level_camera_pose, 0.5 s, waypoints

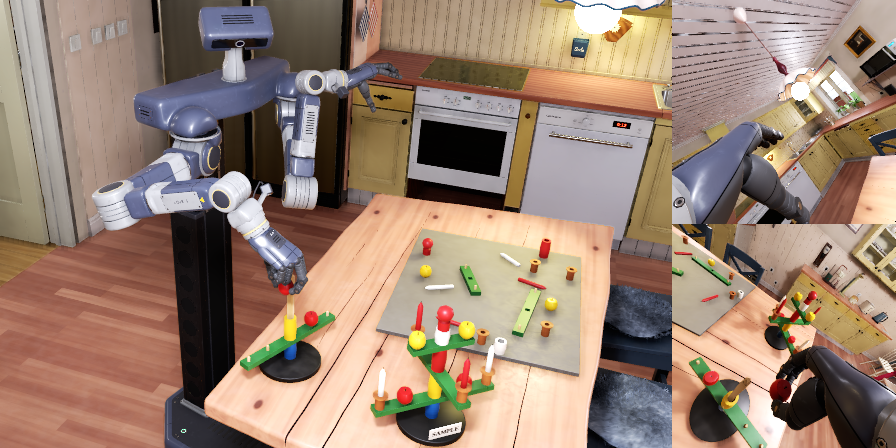R -74 810 1262, 2 100 7, 92 1 -40, 25, tips 14 27 124, 24 67 125, 6 67 125, -10 43 56, -22 42 51. L 167 585 1947, 68 64 35, -58 77 -28, 96, tips 15 12 123, 21 -106 124, 4 -106 125, -13 -107 122, -28 -104 102. Base. Camera 1063, 2 46 89, 100 -4 0
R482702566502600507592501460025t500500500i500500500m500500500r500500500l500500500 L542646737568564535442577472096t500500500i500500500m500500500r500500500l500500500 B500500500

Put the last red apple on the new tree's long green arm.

R477727564503600507591500458011t503520494i498488497m500492497l501499501 L541646737568564535442577472096
